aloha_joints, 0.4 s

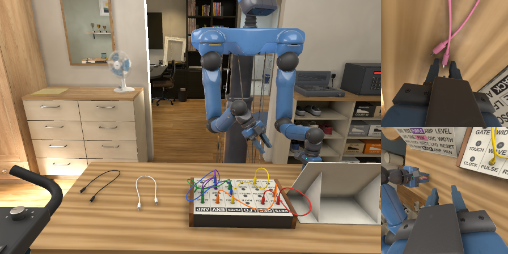R joints -17 10 120 29 -102 8, 480 19 980, 23 57 -79, 44 -79 -44, 34. L joints 5 4 104 0 -108 97, 455 251 812, 0 0 -100, 98 21 0, 28. Torso joints 667. Base. Camera 1521 -324 1469, -94 0 -35, -1 100 1
[0.093, 0.070, 1.818, 0.000, -1.884, 1.687, 0.29, -0.299, 0.170, 2.102, 0.508, -1.783, 0.144, 0.37, 0.667, 0.000, 0.000, 0.000]

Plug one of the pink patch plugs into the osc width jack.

[0.093, 0.070, 1.818, 0.000, -1.884, 1.687, 0.00, -0.299, 0.170, 2.102, 0.508, -1.783, 0.144, 0.37, 0.667, 0.000, 0.000, 0.000]
